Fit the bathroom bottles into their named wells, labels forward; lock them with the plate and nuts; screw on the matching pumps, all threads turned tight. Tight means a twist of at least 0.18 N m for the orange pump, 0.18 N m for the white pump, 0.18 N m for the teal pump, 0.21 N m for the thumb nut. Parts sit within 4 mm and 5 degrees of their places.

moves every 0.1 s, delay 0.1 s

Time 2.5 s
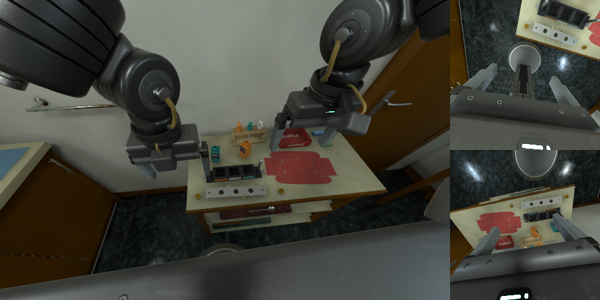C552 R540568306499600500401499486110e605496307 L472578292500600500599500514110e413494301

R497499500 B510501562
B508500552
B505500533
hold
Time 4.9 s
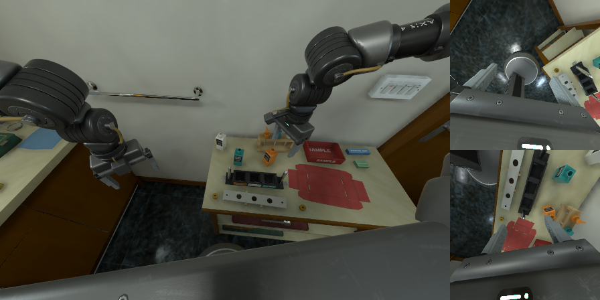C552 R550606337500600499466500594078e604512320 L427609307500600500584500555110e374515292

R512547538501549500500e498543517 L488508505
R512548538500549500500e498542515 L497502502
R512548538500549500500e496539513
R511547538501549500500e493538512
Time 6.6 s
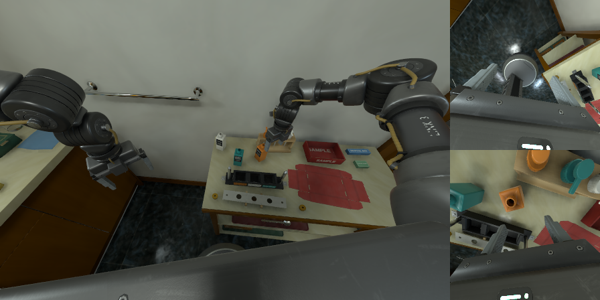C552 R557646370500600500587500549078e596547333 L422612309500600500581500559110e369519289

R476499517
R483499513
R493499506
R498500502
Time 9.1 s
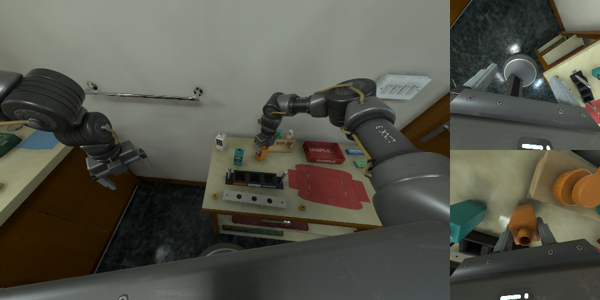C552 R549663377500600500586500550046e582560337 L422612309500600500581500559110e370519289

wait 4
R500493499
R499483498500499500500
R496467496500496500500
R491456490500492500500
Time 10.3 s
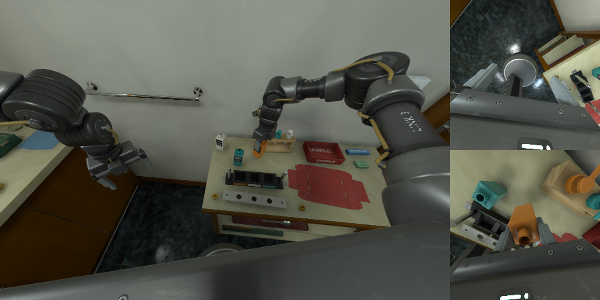C552 R540642367500600500571500570046e585545337 L422613309500600500581500559110e369519290

R458497451499462500500
R458504453499463500500
R463514458500468500500
R470520466500473500500
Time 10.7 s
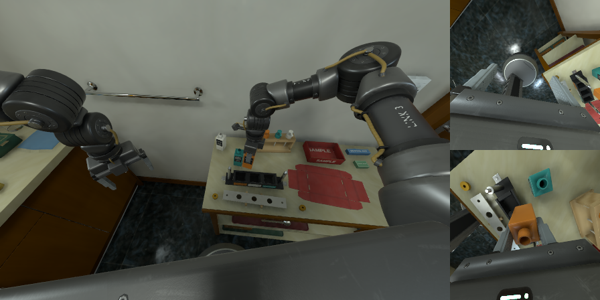C552 R524642349500600500528500596046e578541338 L422613309500600500581500559110e370519289

R482522479500484501500
R492519490499493501500
R499512498
hold
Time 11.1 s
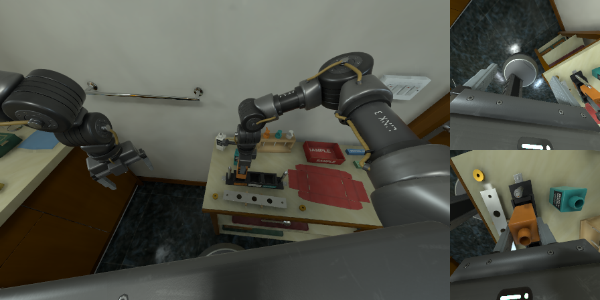C552 R518649341500600499509501600046e570547339 L422613309500600500581500559110e370519289

hold
hold
hold
hold
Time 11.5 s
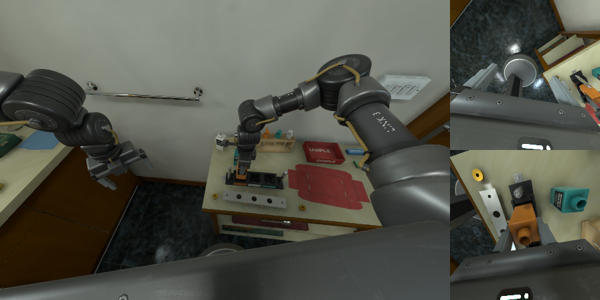C552 R518650341499600499509501600046e570548339 L422613309500600500581500559110e370519289

R501506500
R501514500
R500522500500500499500
R499525500
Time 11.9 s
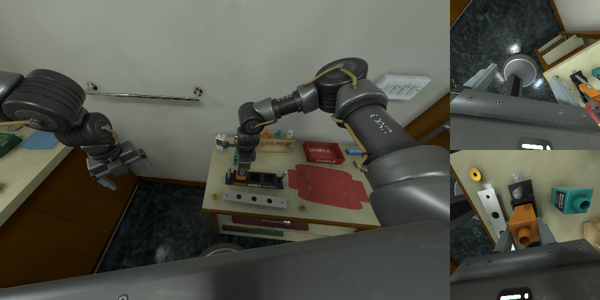C552 R518653341499600499509501600046e569550339 L422613309500600500581500559110e369519289

R500522500e494512500
R501515499501500500510e497509500
R500506500e499504500
Re499501500
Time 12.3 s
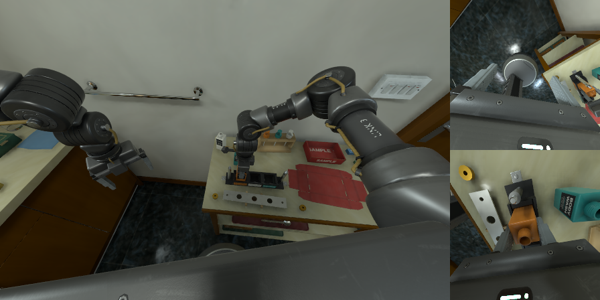C552 R518661341500600500509500600046e567554339 L422612309500600500581500559110e370519289

hold
R500500500
hold
hold
hold
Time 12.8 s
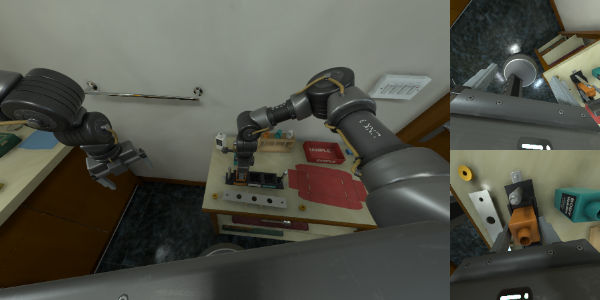C552 R518661341500600500509500600056e567555339 L422612309500600500581500559110e370519289

R500492500
R500482500
R500466504
R500456510500501500522
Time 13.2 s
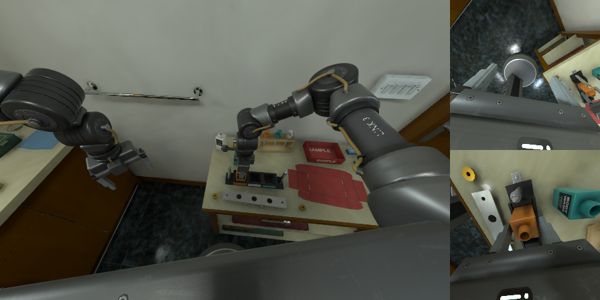C552 R518657342500600500509500600056e567553339 L422612309500600500581500559110e370519289

R499460528500504500500
R498472546499507500500
R497489557499509500500
R497499556500508500500
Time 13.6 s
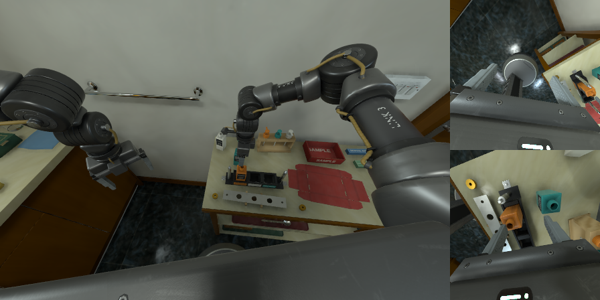C552 R517643355500600500515500599078e568543339 L422612309500600500581500559110e369519290

R499507540500506500500
R499509522
R500507507501501500500
hold
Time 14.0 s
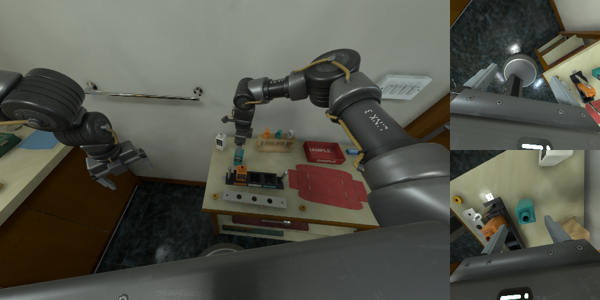C552 R517645368500600499522501597078e562545339 L422612309500600500581500559110e370519289

hold
hold
hold
R500509500
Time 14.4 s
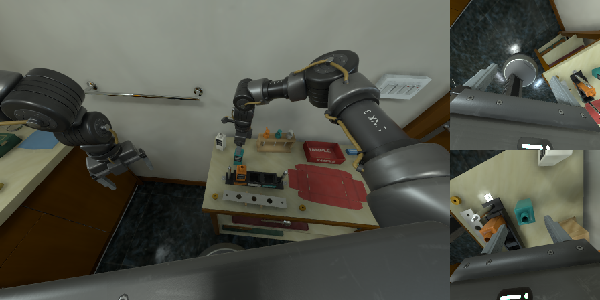C552 R517645368500600500522500597078e562546339 L422612309500600500581500559110e370519289

R500518500500501500488
R500531500
R500537501
R500535500
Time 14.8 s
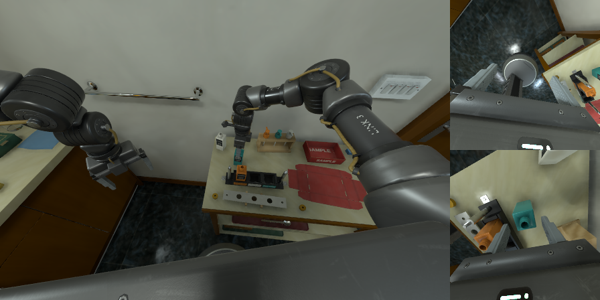C552 R517654369500600500523500597066e561550340 L422612309500600500581500559110e370519289

R500525500
R500514500
R500506500
hold
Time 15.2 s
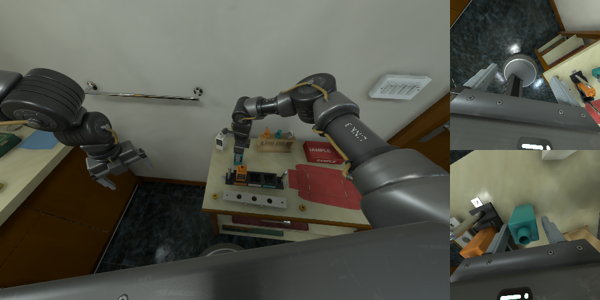C552 R517663369500600500523500597066e558558339 L422612309500600500581500559110e370519289

hold
R500500499500500500476
hold
R500500500
hold
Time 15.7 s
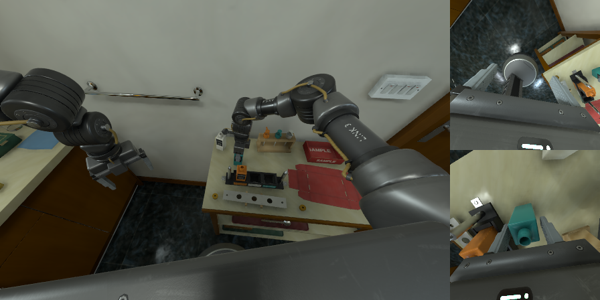C552 R517663368500600500523500597053e558559339 L422612309500600500581500559110e370519289

hold
hold
R500491499500500500495
R502481497
R510465492500499500500
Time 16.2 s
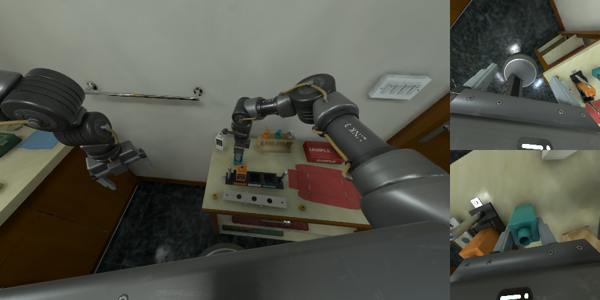C552 R517662368500600500523500597046e559558339 L422612309500600500581500559110e370519289

R521455483500498500500e533461499
R535458472500496500500
R546470462499495500500
R553484457499494500500
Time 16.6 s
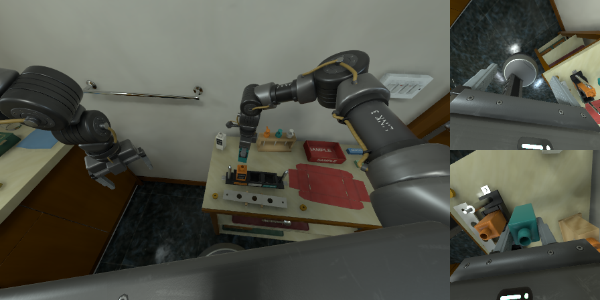C552 R524646363500600501521499598046e571544339 L422611309500600500581500559110e370518289

R556495455499494500500
R555505456499494499500
R548510460499495499500
R533514472
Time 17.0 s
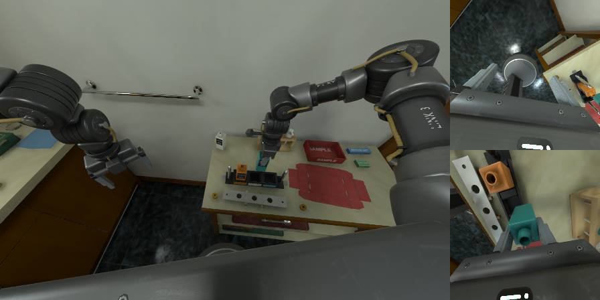C552 R544643346500600500513500599046e594540333 L422611309500600500581500559110e369518289

R518515484500498500500e523519492
R506511494
R502505498
hold
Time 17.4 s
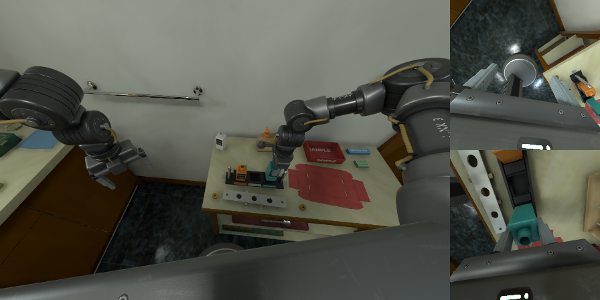C552 R554649338500600500509500600046e604547330 L422612309500600500581500559110e369519289

hold
hold
hold
R500506500
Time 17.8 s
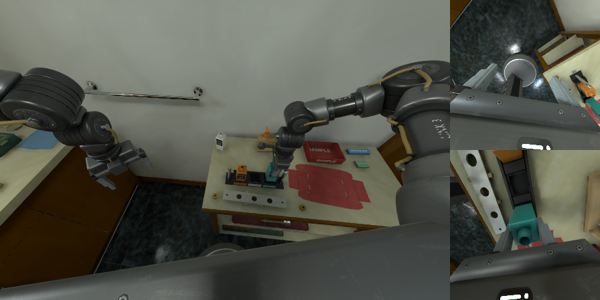C552 R554649338500600500509500600046e604547330 L422612309500600500581500559110e370519289

R500514501
R500523500499500500500
R500525500
R501522499
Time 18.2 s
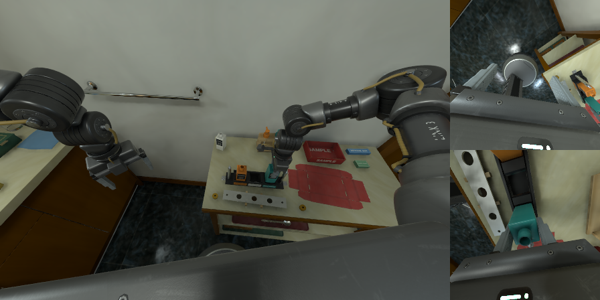C552 R554654338500600500509500600046e603550330 L422612309500600500581500559110e370519289

R500515500501500500510
R500507500
R500502500
hold
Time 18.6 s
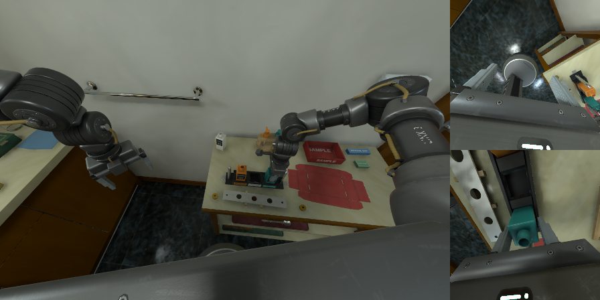C552 R554661338500600500509500600056e602555330 L422612309500600500581500559110e369519289

hold
hold
R500491500
R499481500
R497464503500501501500
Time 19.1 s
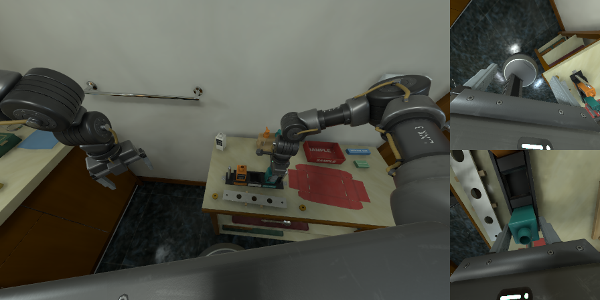C552 R554659338500600500509500600056e603555330 L422612309500600500581500559110e369519289

R491455508500501502522e500466499
R477460522500503504500e488471504
R461474536500505506500e475485510
R450489545501508507500
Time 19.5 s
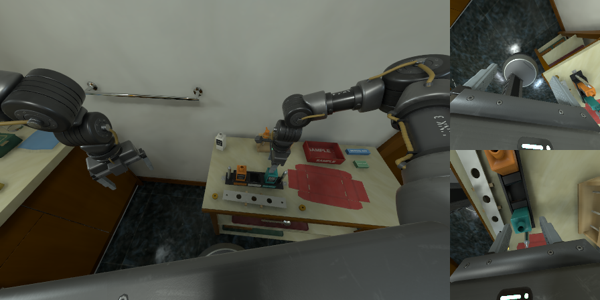C552 R548644344496600500512500599065e602544331 L422612309500600500581500559110e369519290

R447496549501508508500
R446500550502508508500
R447500550502508508500
R447500549503508508500
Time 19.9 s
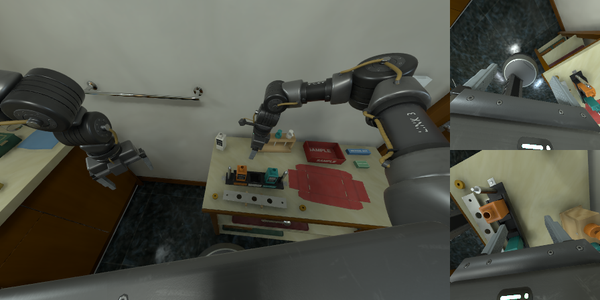C552 R527642363486599502523501597078e588545335 L422612309500600500581500559110e370519289

R447500549503508508500
R447500550503508508500
R447500551504508508500
R450501548504507508500
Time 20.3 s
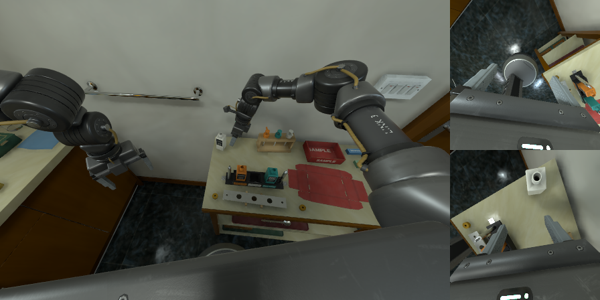C552 R506642382476597507533501594078e569551339 L422612309500600500581500559110e370519289

R454503543504507507500
R469506530503505505500
R482509518
R495508507502501501500
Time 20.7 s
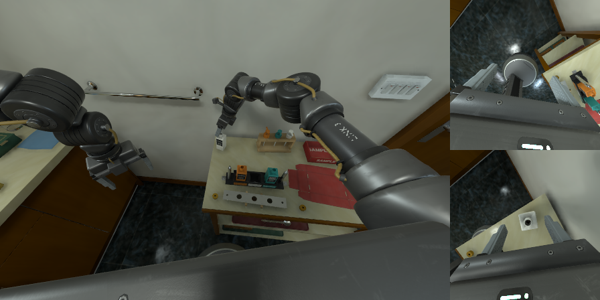C552 R491643396469594512540501591078e547557338 L422612309500600500581500559110e370519289

hold
R502501501
hold
hold
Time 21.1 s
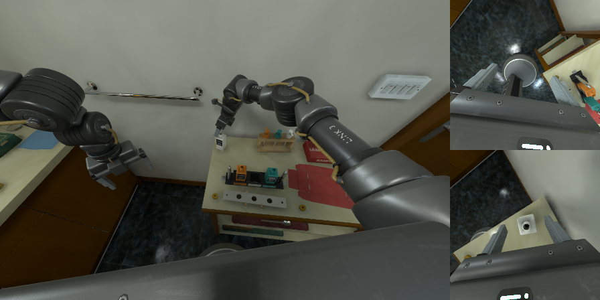C552 R490645398468594514541500591078e543560337 L422612309500600500581500559110e369519289

R499508499
R500518500500500500488
R501531499
R500537500
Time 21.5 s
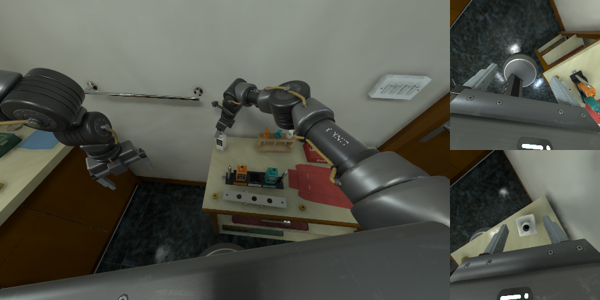C552 R490650398469594514541500591066e543562337 L422612309500600500581500559110e370519289

R500535499
R499524500
R500513501
R500506500
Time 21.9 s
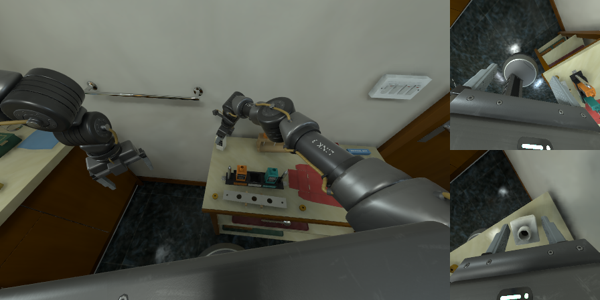C552 R490661397468594514541500591066e537572333 L422612309500600500581500559110e370519289

hold
hold
R500500500500501500476
hold
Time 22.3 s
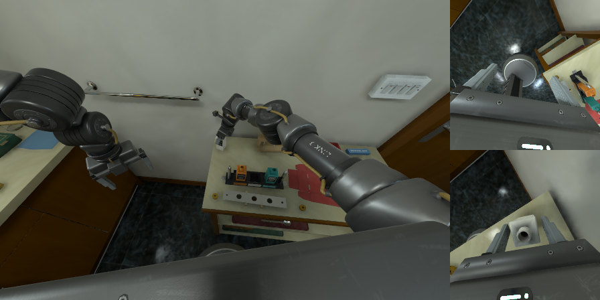C552 R490662398469594514541500591066e535574333 L422612309500600500581500559110e370519289

R500500500
hold
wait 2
R500500500500500500495
hold
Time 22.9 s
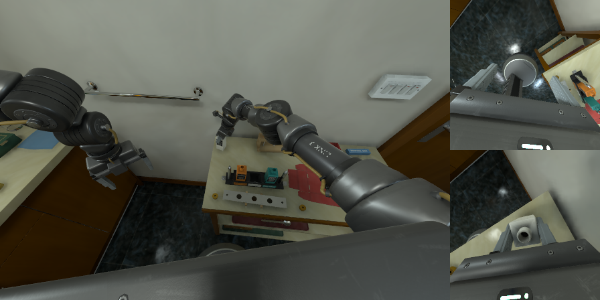C552 R490662398469594514542500591046e535574333 L422612309500600500581500559110e370519289

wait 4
R500491500
R500480499
R502460499500499500500
R505446495
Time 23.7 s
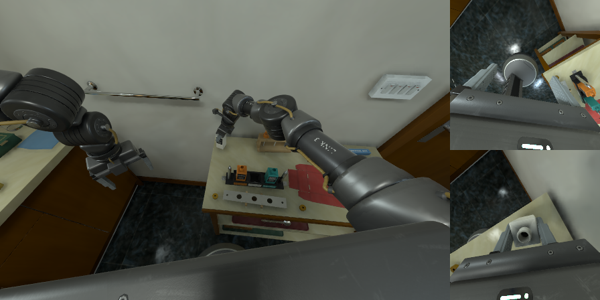C552 R490658397469594514542500591046e538571334 L422612309500600500581500559110e370519289

R509434490500498500500
R513433482499497500500
R521440471499495500500
R529450461499494500500
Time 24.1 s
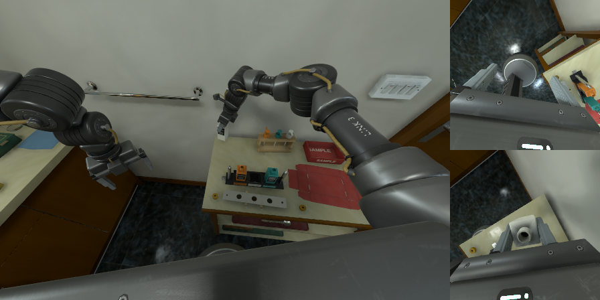C552 R493633393468594514539500592046e553553339 L422612309500600500581500559110e370519289

R537468452499492500500
R542483446499491500500e567482490
R545495442499490500500e565489486
R545499440499490500500
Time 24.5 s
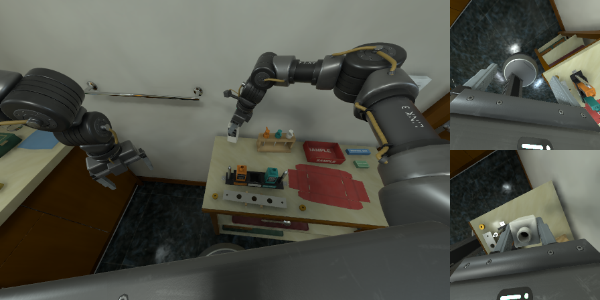C552 R507622375467594511529499596046e578541338 L422612309500600500581500559110e369519289

R544504441499490500500
R543509442498491500500
R540524447498492499500
R535538454499492499500
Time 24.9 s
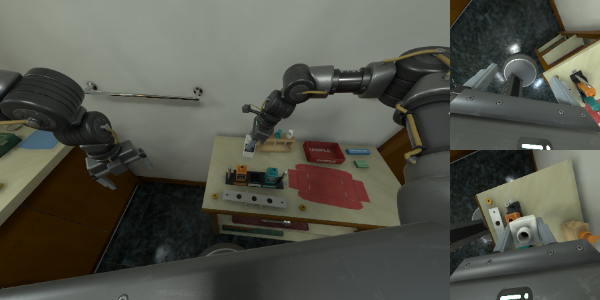C552 R524623352466594506517500599046e602540330 L422612309500600500581500559110e370519289

R524552467499494500500
R514556480e511535494
R506548491499499500500
R503532497
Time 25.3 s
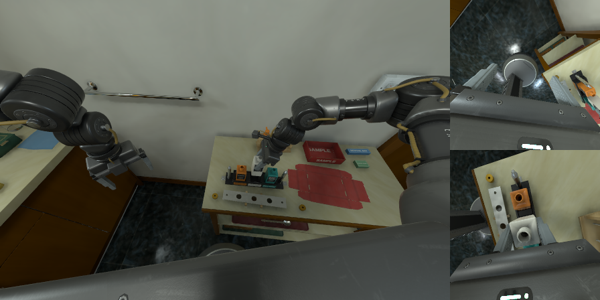C552 R533643341466594503510501599046e612553325 L422613309500600500581500559110e369519289

R500516499
hold
hold
hold
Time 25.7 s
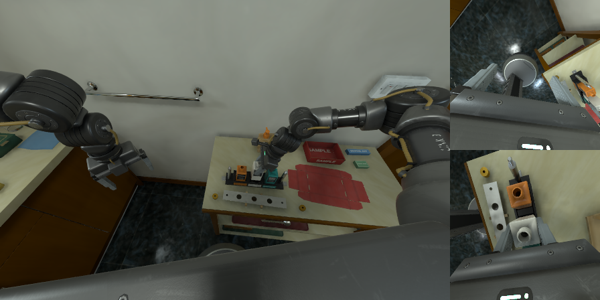C552 R533650340466594503510501600046e611558325 L422613309500600500581500559110e370519290

hold
R500506500
R500514500
R500522499
R500525500501500500500
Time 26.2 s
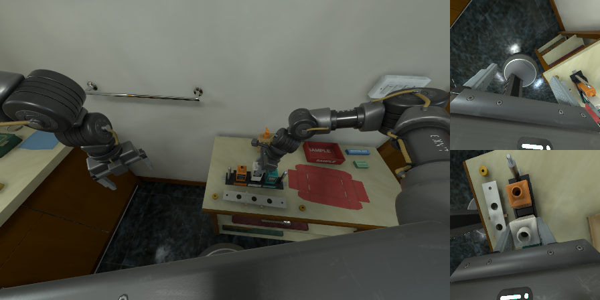C552 R533652340466594503510501600046e611560326 L422613309500600500581500559110e370519289

R500522500
R500515500500500500510
R500507500500500500500
hold
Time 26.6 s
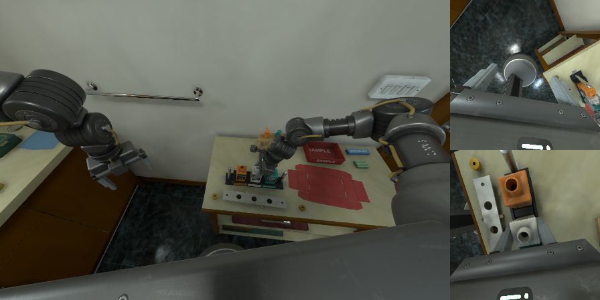C552 R533661340466594503510500600046e610565325 L422613309500600500581500559110e369519289

hold
hold
hold
R500491500
R500481499500500499500
